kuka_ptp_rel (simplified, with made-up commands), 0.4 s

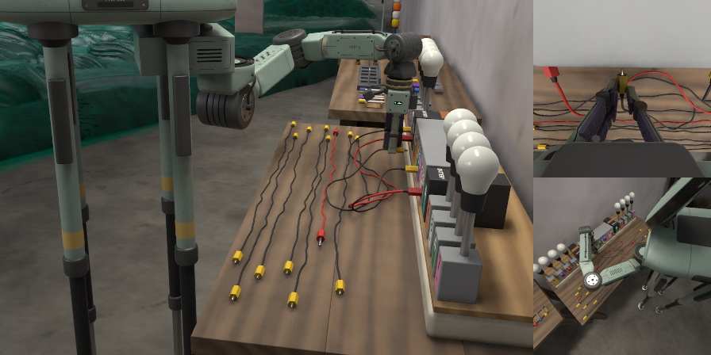R joints -53 101 76 116 -106 -97 -42, 642 -52 97, 0 0 -100, -41 -91 0, 14. Torso joints 592. Base. Camera -55 -1389 588, 25 90 -37, 97 -26 2

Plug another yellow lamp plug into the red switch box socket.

PTP_REL {A1 2.24, A2 0.03, A3 0.68, A4 -3.04, A5 0.65, A6 -0.22, A7 0.63}
GRIP(0.3)
